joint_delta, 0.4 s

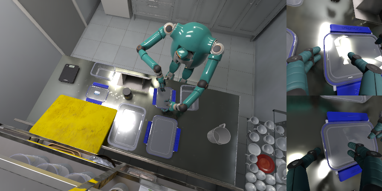R joints 60 45 -51 110 69 -68 48, 450 -23 890, 17 49 -85, 91 26 33, 70, tips 0 -44 146, 12 43 147, -12 43 147. L joints 65 20 -13 48 69 -86 36, 616 72 882, 4 -66 -75, -94 -27 19, 70, tips 0 44 145, 12 -43 147, -12 -43 147. Torso joints 478. Base. Camera 1045 156 2246, -28 -22 -93, -53 85 -4

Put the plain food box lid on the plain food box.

R496499498499496503498501t500499500i500500500m500500500 L498500500501499501500501t500501500i500500500m500500500 B500500500
